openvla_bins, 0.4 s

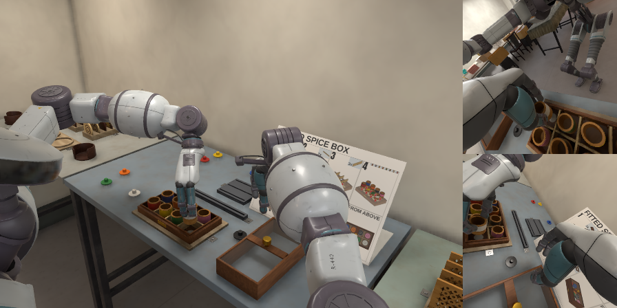R 86 130 1048, 0 90 43, -7 -43 90, 52, tips 21 22 154, 34 94 155, 9 94 155. L -129 153 1086, 1 91 42, -7 -42 91, 34, tips 21 -31 153, 29 -85 155, 6 -86 154. Base. Camera 1511, 1 -90 -43

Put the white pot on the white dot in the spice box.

128 128 128 128 128 128 112 128 128 128 128 128 128 128 128 128 127 154 140 129 132 124 40 128 128 128 128 128 128 128 128 128 128 128 128
